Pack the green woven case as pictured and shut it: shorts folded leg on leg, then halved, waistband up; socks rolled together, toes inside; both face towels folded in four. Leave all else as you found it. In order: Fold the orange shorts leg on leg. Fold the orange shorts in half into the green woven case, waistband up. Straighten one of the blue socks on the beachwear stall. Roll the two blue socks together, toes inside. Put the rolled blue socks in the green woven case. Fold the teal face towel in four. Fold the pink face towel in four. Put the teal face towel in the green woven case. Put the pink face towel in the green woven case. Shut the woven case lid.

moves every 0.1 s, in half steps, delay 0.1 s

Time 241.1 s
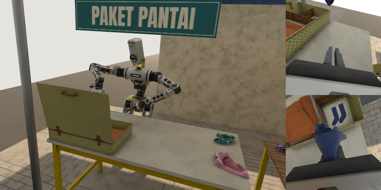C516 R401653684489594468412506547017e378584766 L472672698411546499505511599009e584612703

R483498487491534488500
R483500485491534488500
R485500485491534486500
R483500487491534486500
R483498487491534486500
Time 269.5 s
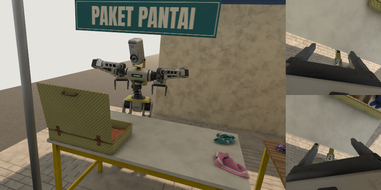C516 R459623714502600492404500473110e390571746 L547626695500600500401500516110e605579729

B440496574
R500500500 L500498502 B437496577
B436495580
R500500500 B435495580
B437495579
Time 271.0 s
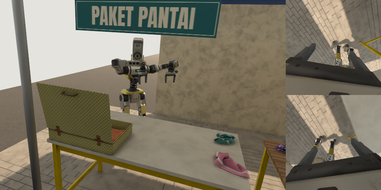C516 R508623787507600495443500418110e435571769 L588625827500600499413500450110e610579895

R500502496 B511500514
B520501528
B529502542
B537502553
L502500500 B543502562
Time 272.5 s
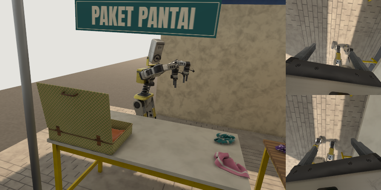C516 R595623775508600500497500400110e541571720 L639626853500600500455500411110e619579922

L498498498 B508500511
R496500498 B506500502
B514500499
B526500499
B538500500
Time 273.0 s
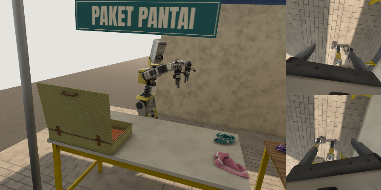C516 R602623774509600500500500400110e552571718 L644625854501600500458500409110e621579922

B548500501
B556500501
B562500501
B565500501
B566500501
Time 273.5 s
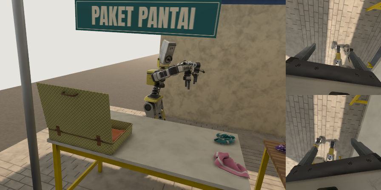C516 R629623762509600500501500400110e576571707 L670626841500600500458500409110e645579911

B566500501
B564500501
B559500501
B552500500
B544500500
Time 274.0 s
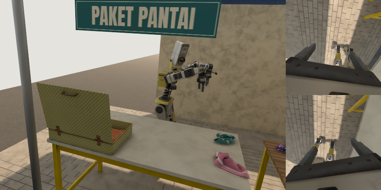C516 R660624747508600500501500400110e608571692 L701626827500600500458500409110e676579897

B534500500
B523500501
L498498502500500500500 B512500501
L496498502 B504500498
B502500492
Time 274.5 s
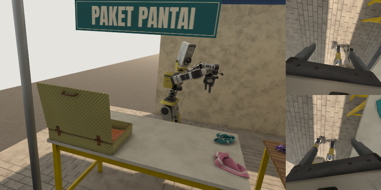C516 R672623741508600500501500400110e623571685 L714626821500600500459500409110e691579890

B505500486
B509500479
L502502496 B512500471
B515499464
L500500498 B517499458
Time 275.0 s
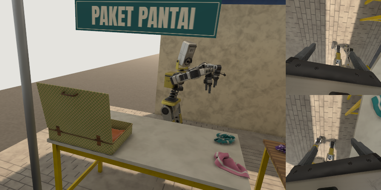C516 R671623735509600499493500400110e618571682 L718626811500600500452500412110e699579882

R500500498 B519499451
B521499445
B524499440
R498500498 L500500498 B526499436
B527498431
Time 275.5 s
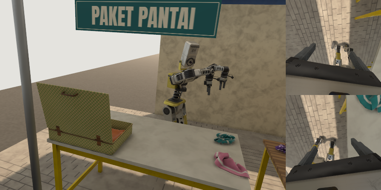C516 R666623716508600498474500404110e605571675 L728626781500600500435500424110e722579856

B529498427
B530498423
B531498420
B532497418
B533497417
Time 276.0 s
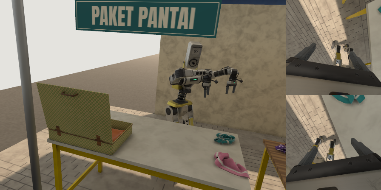C516 R653623692507600495448500415110e583571670 L731626737500600500416500445110e746579812

B533498416
B533498415
B533497416
B533497417
B532498418
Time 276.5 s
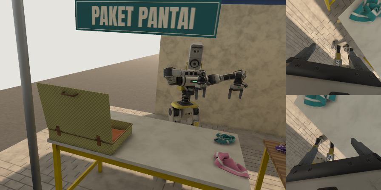C516 R631623670506600493424500435110e558571672 L719626689500600500403500474110e757579755

B531498420
B530498423
B529498426
B528498430
B526498435
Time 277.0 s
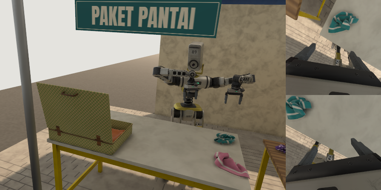C516 R606623658503600492408500460110e536571680 L696626650500600500400500503110e751579702

B524499440
B521499445
B519499451
B517499457
B514500463
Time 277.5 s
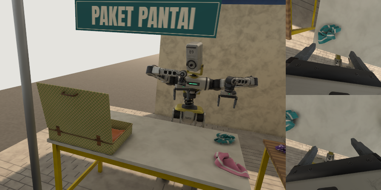C516 R586623653502600492402500480110e522571691 L672626627500600500403500524110e737579664

R502500500 L502500500 B512500470
B509500478
B506500485
R502500498 L502500502 B503500492
R502500500
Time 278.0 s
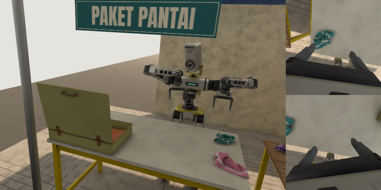C516 R578623653501600491401500489110e517571696 L661626619500600500405500533110e727579648

hold
hold
hold
R504508496498494500500 L500510498502506502497
R512516493496490498497 L500522496504514502491
R519524487496484498500 L502536494506522504500
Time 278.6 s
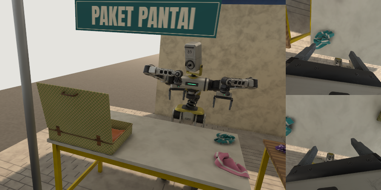C516 R578624652501600491401500488110e517571696 L661626619499600500406499534107e727579648

R523530483494478498500 L502544494508526506493
R525532481494476498500 L502550494508528506500
R525534481492476496496 L500550494508530506494
R523534481492476496500 L500548494508530506500
R525534483492476496500 L500548492508530508494
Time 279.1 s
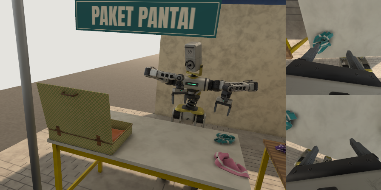C516 R584632648506599486405501469103e518576691 L662638618496600508417492555088e728585647

R525532481492476498500 L502548492508530508500
R525532481494476498496 L504550494508530506493
R525532483494476496500 L502550494506530506500e492508492
R525534483492476496500 L502548494506530506494
R523534481492476496500 L502546494508530506500
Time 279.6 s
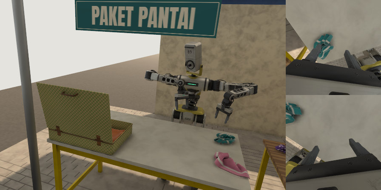C516 R591641643512598482414502448099e520582686 L662652616493598517437482575075e727589645

R525532481492476498496e511516484 L502548494508530506494
R525532483492478498500e513514485 L502550492508530506500
R525532483492478496500 L502548492508530506494
R525534483494476496500 L502548494508528506500
R523532483494476498496 L502546494508528506495
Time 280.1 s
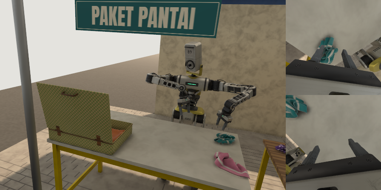C516 R597650638520596479428500431095e523588682 L663665614493596526462473588057e723593641

R523528485494480498500 L504542494506526506500
R519524487494482496500 L502536494504522506500
R512518491496486498500 L502526496504516504500
R508512494496492498500 L500518498502512502500
R506506498498496500500
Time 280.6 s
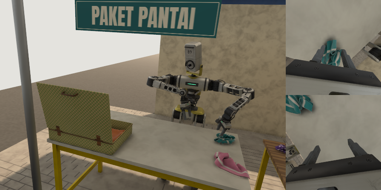C516 R603657635526594479442498419091e525594679 L663675613494594533483466593052e719598638

L500504500500502500497
L502500500500500500497
hold
hold
hold
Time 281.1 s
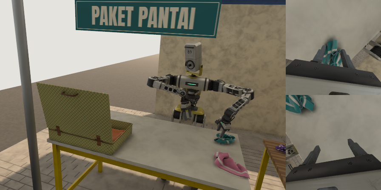C516 R603658634526594479443497418091e526594679 L664676613495594534486466593049e718599637

L496508502
L492518506500500500495
L489530512
L489538516500500500496
L491540516
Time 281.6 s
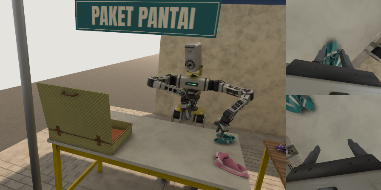C516 R603658634526594478443497418091e526594679 L662681614495594534486466593040e717600637

L491540516e486510491
L493540516
L495540516
L499536514
L501530512
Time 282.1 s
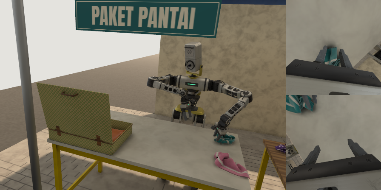C516 R603658634526594478443497418091e526594679 L660692618495594534486466593040e715604635

L502524508
L500516506
L500508504
hold
hold
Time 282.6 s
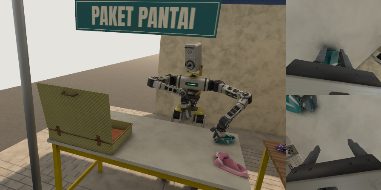C516 R603658634526594478443497418091e526594679 L660697620495594534486466593040e714606635

hold
L500500498500500500480
hold
hold
hold
L500500500500500500490
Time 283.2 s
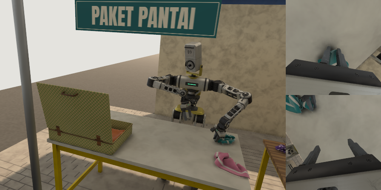C516 R603658634526594478443497418091e526594679 L660697620495594534486466593020e714606635

L500500500500500500490
L500500500500500500495
L500500500500500500495
hold
hold
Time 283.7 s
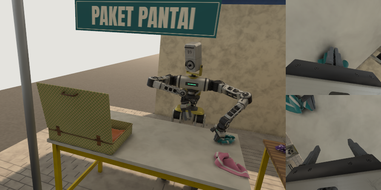C516 R603658634526594478443497418091e526594679 L660697620495594534486466593003e714606635

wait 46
R492500504498500498500 L502486500
R482498509498500496496 L506470500500502502500
R471496515498500494500 L510452500498504502500
R465494518498500492500e460500538 L512440501498504502500
R461496520496500492500e458496544 L512434501498502502500
R461496520496498492496e462500544 L510434500498502504500
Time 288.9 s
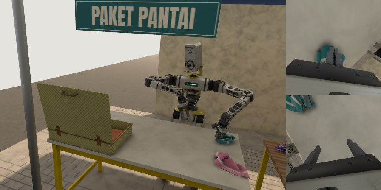C516 R598657637530593477443498418087e519595685 L662687620494594533488467594003e719602638

R465496518496498492500e464508544 L508434500498504504500
R467496519498500492500 L508434500498504502500
R467498519496500494500 L506434500498504502500
R471500519496500494496 L502434500498504504500
R473500517496500492500 L500432500498506508500
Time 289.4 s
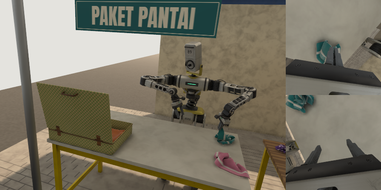C516 R588656642537589474443499418083e509596697 L665669620492595530492469595003e726596643

R473498517496500492500 L498432500498506510500
R475498519496500494500 L496430500497506512500e515480517
R477500517496500494496 L494430500497508514500
R477502517496500494500 L492430500497508514500
R477500517496500494500 L492430500499508514500
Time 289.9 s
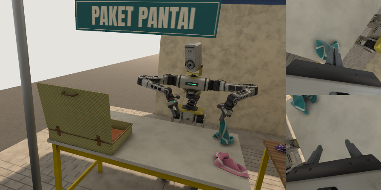C516 R581656647543586471443500418075e503599709 L664650620485595528500472596003e730592647

R479500517496500494500 L492428502499508514500
R481500515496500494497 L490430502497508514500
R483500515494500494500 L490432502497506514500
R483500513494500494500 L490434502497506514500
R485502511496500494500 L490438502497508514500
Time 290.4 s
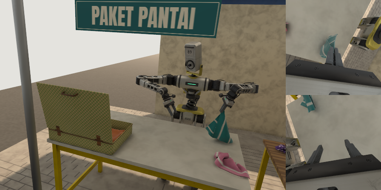C516 R576656651548582467443500418072e500600721 L661631620474593527510475596003e732589650

R485502511496500494500 L488442499497508514500e498482502
R487500511496500494500 L484446501495506514500
R488500509498500496500 L478448501495506514500
R490500508498500496500 L472450501495506512500
R490500508498500496500 L466450500495504512500
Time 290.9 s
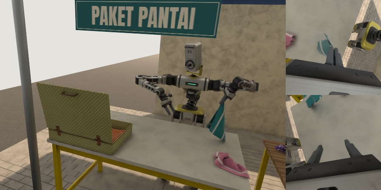C516 R572656655552578464443500418072e498601729 L658616621464590526519480596003e731585650

R490500510498500496500 L460450502493504512500
R490500510496500496500 L454452502493504514500
R490500508 L446454502495506514500
R490500506498500496500 L442456501495506512500e471474483
R492502506498500496500 L438458501495504512500e469474483
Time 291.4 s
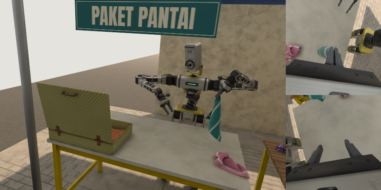C516 R569656657554575462443500418072e498602735 L646602621455586523526487596003e726581646

R492502506496500496500 L434458503495504514500e467476482
R494500506 L430460503493504514500
R494500504498500496500 L430462503493506514500
R496500504498500496500 L434468501495504512500
R498500502498500498500 L444476501496504510500
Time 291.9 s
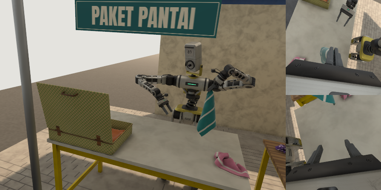C516 R568656658557572461443500418072e498602739 L628591622446582521531496595003e716574641

R500500502498500498500 L456482500496502508500
R500500500 L470488501498502506500
L484494501
hold
L500500500
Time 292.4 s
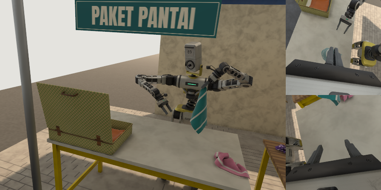C516 R567656658558570460443500418072e498602741 L618587622442579521533500594003e710572638

hold
hold
hold
hold
hold
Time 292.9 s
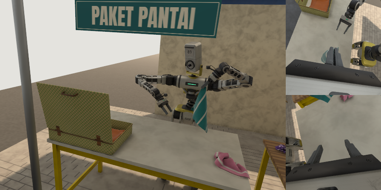C516 R567656658558571460443500418072e498602741 L618587622442579521533500594003e710572638

hold
hold
hold
hold
hold
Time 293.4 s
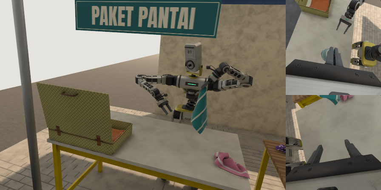C516 R567656658558571460443500418072e498602741 L618587622442579521533500594003e710572638

hold
hold
hold
hold
hold
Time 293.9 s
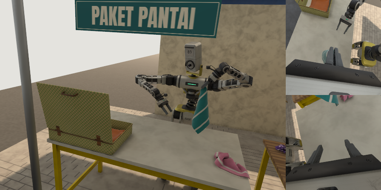C516 R567656658558571460443500418072e498602741 L618587622442579521533500594003e710572638

hold
hold
hold
hold
hold
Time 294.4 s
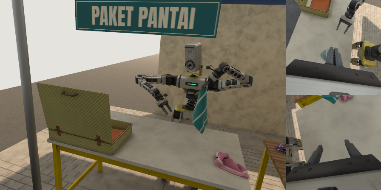C516 R567656658558571460443500418072e498602741 L618587622442579521533500594003e710572638

hold
hold
hold
hold
hold
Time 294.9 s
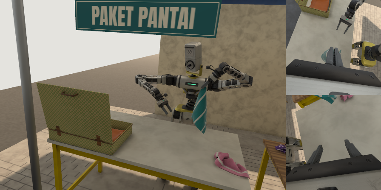C516 R567656658558571460443500418072e498602741 L618587622442579521533500594003e710572638

hold
hold
hold
hold
hold
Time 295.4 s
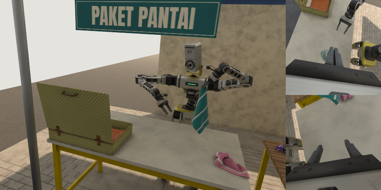C516 R567656658558571460443500418072e498602741 L618587622442579521533500594003e710572638

hold
hold
hold
hold
hold
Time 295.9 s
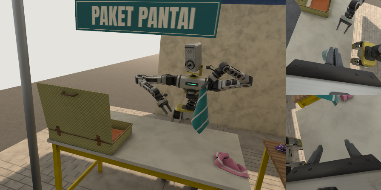C516 R567656658558571460443500418072e498602741 L618587622442579521533500594003e710572638

hold
hold
hold
hold
hold
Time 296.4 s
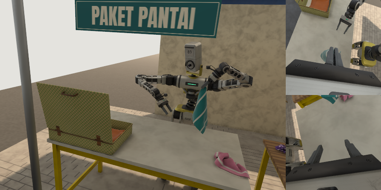C516 R567656658558571460443500418072e498602741 L618587622442579521533500594003e710572638

hold
hold
hold
hold
hold
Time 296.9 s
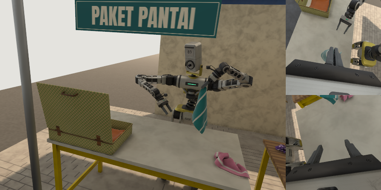C516 R567656658558571460443500418072e498602741 L618587622442579521533500594003e710572638

hold
hold
hold
hold
hold
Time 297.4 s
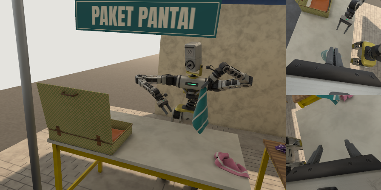C516 R567656658558571460443500418072e498602741 L618587622442579521533500594003e710572638

hold
hold
hold
hold
hold
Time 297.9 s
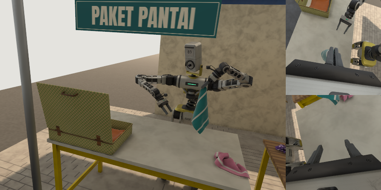C516 R567656658558571460443500418072e498602741 L618587622442579521533500594003e710572638

hold
hold
hold
hold
hold
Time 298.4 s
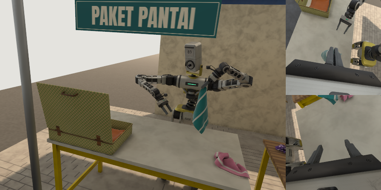C516 R567656658558571460443500418072e498602741 L618587622442579521533500594003e710572638

hold
hold
hold
hold
hold
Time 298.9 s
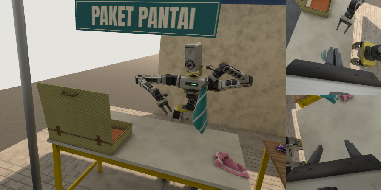C516 R567656658558571460443500418072e498602741 L618587622442579521533500594003e710572638

hold
hold
hold
hold
hold
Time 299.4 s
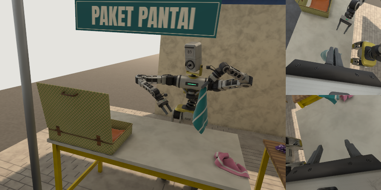C516 R567656658558571460443500418072e498602741 L618587622442579521533500594003e710572638

hold
hold
hold
hold
hold
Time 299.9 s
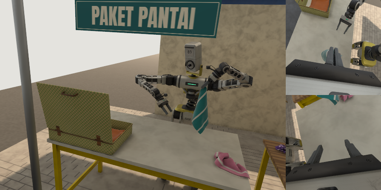C516 R567656658558571460443500418072e498602741 L618587622442579521533500594003e710572638

hold
hold
hold
hold
hold
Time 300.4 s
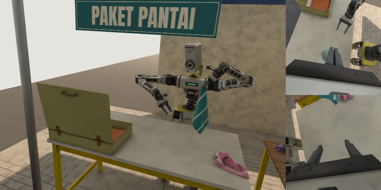C516 R567656658558571460443500418072e498602741 L618587622442579521533500594003e710572638

hold
hold
hold
hold
hold
